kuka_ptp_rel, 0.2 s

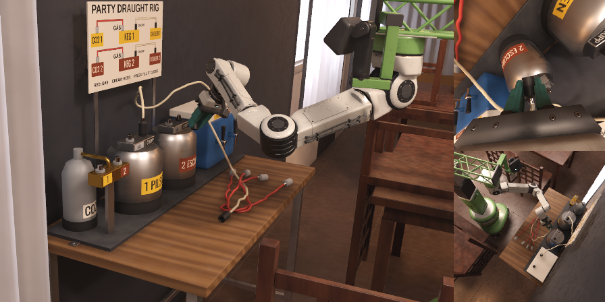R joints -35 67 66 100 -49 -85 -3, 920 -139 250, 57 -20 -80, 65 71 28, 24. Torso joints 424. Camera 591 1581 696, 12 -95 -29, -99 -14 6

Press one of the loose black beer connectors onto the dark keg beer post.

PTP_REL {A1 3.34, A2 -1.99, A3 -2.77, A4 1.06, A5 6.51, A6 2.92, A7 -11.17}
GRIP(0.0)
